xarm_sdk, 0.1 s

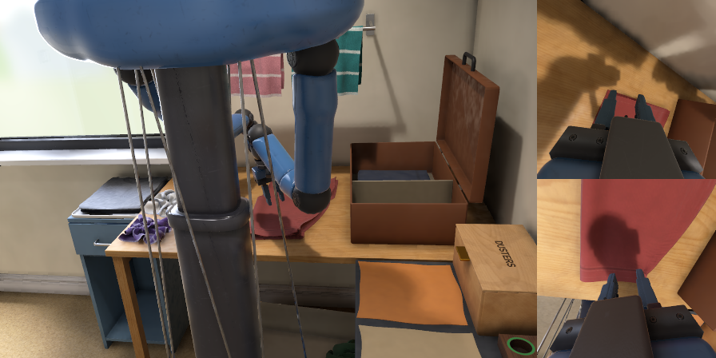R 367 -38 874, 6 -13 -99, 48 -87 15, 35. L 753 68 890, 53 -24 -81, 21 -89 40, 35. Base. Camera -979 -345 1516, 90 22 -38, 20 -98 -8
right.set_servo_cartesian([366.7, -37.9, 873.7, 171.5, 0.5, 28.8])
right.set_gripper_position(313)
left.set_servo_cartesian([753.0, 68.2, 890.2, 153.9, -25.0, 24.9])
left.set_gripper_position(320)
base.move(0.0, 0.0, 0.0)

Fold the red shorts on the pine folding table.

right.set_servo_cartesian([364.8, -50.2, 871.3, 173.0, 0.5, 32.8])
right.set_gripper_position(349)
left.set_servo_cartesian([725.3, 70.4, 889.8, 156.0, -24.8, 17.8])
left.set_gripper_position(337)
base.move(-0.1, 0.0, 0.0)
